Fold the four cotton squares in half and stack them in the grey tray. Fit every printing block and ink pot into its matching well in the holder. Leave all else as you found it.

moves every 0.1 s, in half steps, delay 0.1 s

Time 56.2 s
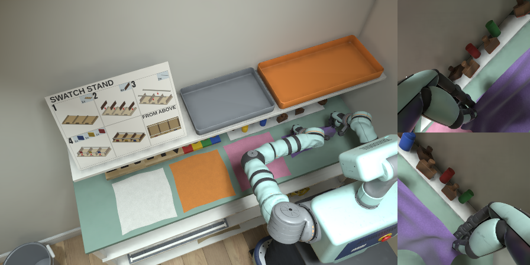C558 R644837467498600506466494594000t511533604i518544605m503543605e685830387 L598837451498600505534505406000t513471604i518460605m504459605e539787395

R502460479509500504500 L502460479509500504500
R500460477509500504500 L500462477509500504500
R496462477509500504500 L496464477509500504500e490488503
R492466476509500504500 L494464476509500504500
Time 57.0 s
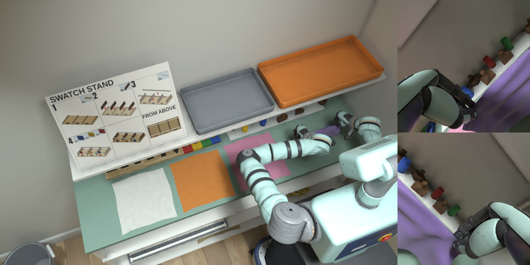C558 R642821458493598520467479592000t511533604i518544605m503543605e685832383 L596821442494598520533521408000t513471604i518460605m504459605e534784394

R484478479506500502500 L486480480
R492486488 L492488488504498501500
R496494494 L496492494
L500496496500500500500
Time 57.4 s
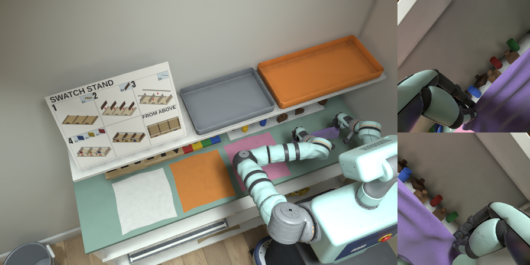C558 R639817454491597524467474591000t511533604i518544605m503543605e682832382 L593817438492597524533525409000t513471604i518460605m504459605e531784393

hold
hold
L499496497
hold
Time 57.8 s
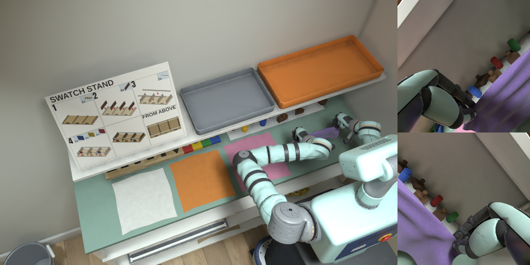C558 R639817454491597524467475591000t511533604i518544605m503543605e682833382 L594817438492597524533525409000t513471604i518460605m504459605e531785393

hold
hold
hold
hold
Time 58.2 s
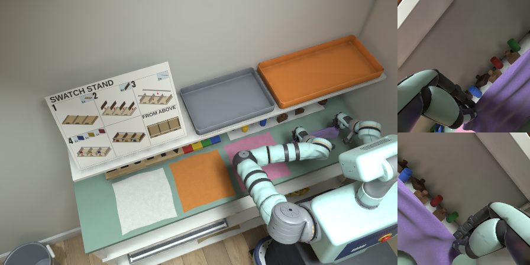C558 R639817454491597524467475591000t511533604i518544605m503543605e682833382 L593817438492597524533525409000t513471604i518460605m504459605e531784393

hold
hold
hold
hold
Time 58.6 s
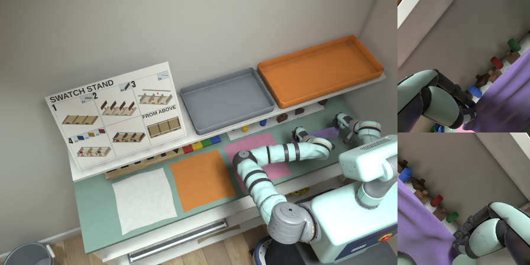C558 R639817454491597524467475591000t511533604i518544605m503543605e682833382 L593817438492597524533525409000t513471604i518460605m504459605e531784393

B500507500
B500520500
B501534500
B501546500
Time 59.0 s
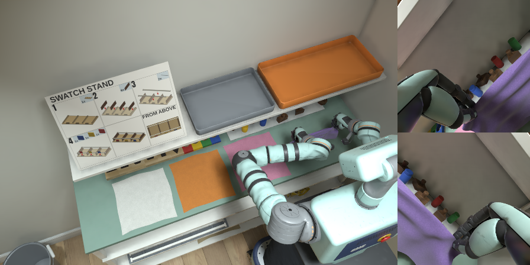C558 R637818453491597523467475591000t511533604i518544605m503543605e678833380 L591817437491597524533525409000t513471604i518460605m504459605e527784392

B501554500
B501557500
B501555500
B501548500
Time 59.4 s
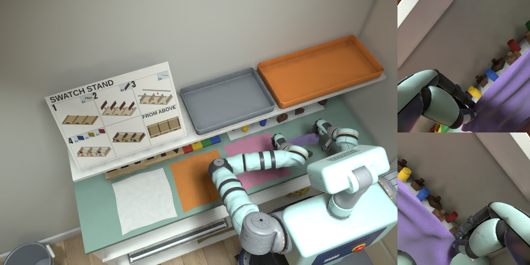C558 R612817445492597524467475591000t511533604i518544605m503543605e657833373 L567817429492597524533525409000t513471604i518460605m504459605e505784385

B501538500
B500525500
B500511500
hold
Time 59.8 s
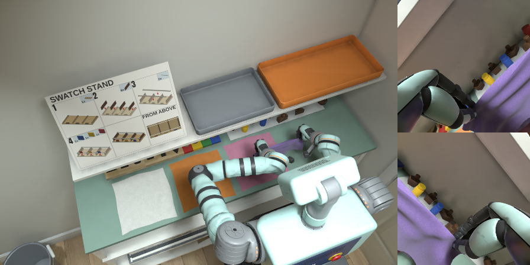C558 R596817440492597524467475591000t511533604i518544605m503543605e641832368 L551817423492597524533525409000t513471604i518460605m504459605e490784379

hold
hold
hold
R493494495
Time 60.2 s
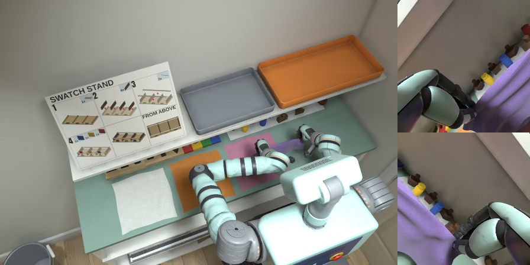C558 R597818440491597524467475591000t511533604i518544605m503543605e640833367 L552817424491597524533525409000t513471604i518460605m504459605e489784379

hold
hold
hold
hold
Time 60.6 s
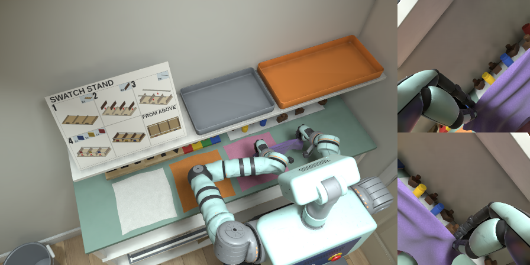C558 R596817440491597524467475591000t511533604i518544605m503543605e640833368 L551817423492597524533525409000t513471604i518460605m504459605e489784379

hold
hold
R499492497 L499494497
R499484497e496488499 L499484497e502510488
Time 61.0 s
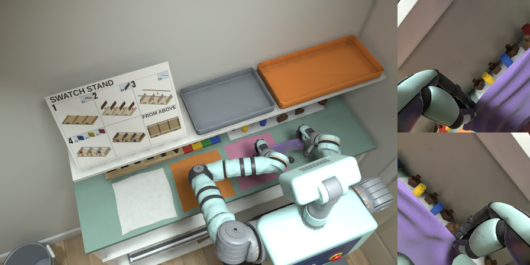C558 R597817440491597524467475591000t511533604i518544605m503543605e640833368 L552817424492597524533525409000t513471604i518460605m504459605e489784379

R499472497e495476496 L500472496e507512477
R500462496e498462493 L500462494e508502473
R500454496e498456495 L500454496502500501500e511496472
R500446496e492454499 L499446497e515492472
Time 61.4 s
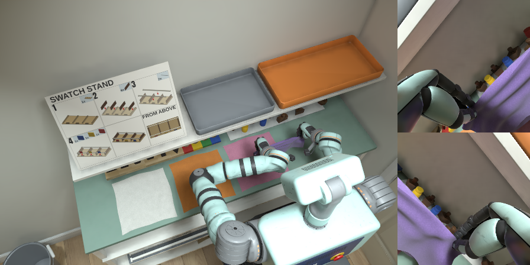C558 R597812440491597524467475591000t511533604i518544605m503543605e639828367 L552812424492597524533525409000t513471604i518460605m504459605e491786375

R499446497e491454501 L499448497e516490474
R498450499e494456500 L499452497e514488475
R500454500e497456497 L501456498e513482477
R501456498e500456494 L499458497e512478479
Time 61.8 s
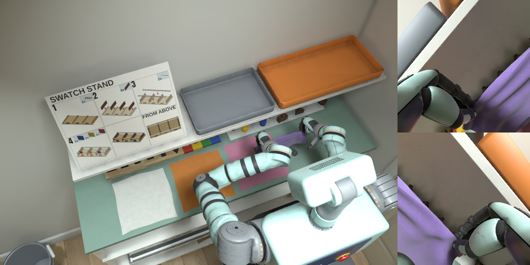C558 R597801440491597524467475591000t511533604i518544605m503543605e637817367 L552800423492597524533526409000t513471604i518460605m504459605e494784369

R499456497e502456494 L500458496e512478479
R499456497e500456496 L500458496e514478480
R499458497e500456494 L499456497e514478480
R499458497e500456494 L499458497e516478480
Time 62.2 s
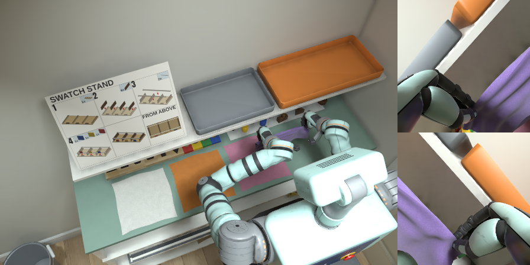C558 R597791440491597524467475591000t511533604i518544605m503543605e637807367 L552791423492597524533526409000t513471604i518460605m504459605e497779365

R499456497e500456496 L499458497e518480481
R499458497e500458496 L501458498e518480481
R499458497e498460495 L499460497500500500500e521480480
R499458497e497458497 L499460497e524484477
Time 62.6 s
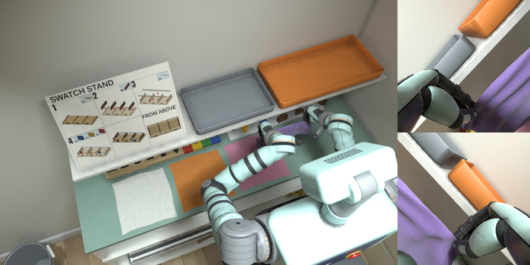C558 R597782440491597524467475591000t511533604i518544605m503543605e637798366 L552782423492597524533526409000t513471604i518460605m504459605e502775360

R501458498e497460497 L499460497e529486475
R501462498e498460495 L499460497e532488472
R499468497e500462489 L499468497e532488472
R499478497e500470489 L499478497e533496470
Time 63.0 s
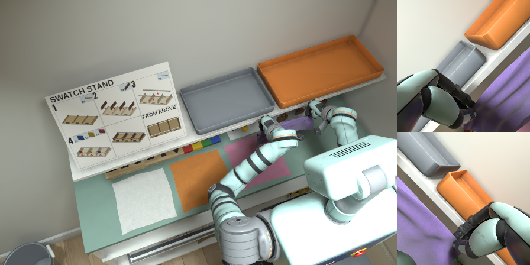C558 R597774440491597524467475591000t511533604i518544605m503543605e636789365 L552773424492597524533525409000t513471604i518460605m504459605e508772354

R499488497e498486493 Le534508472
hold
hold
hold
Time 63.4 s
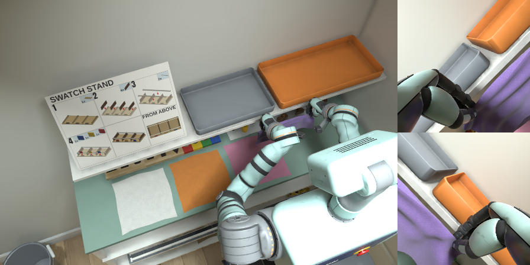C558 R597771440491597524467475591000t511533604i518544605m503543605e636785363 L552771423492597524533525409000t513471604i518460605m504459605e514772349

hold
hold
hold
hold
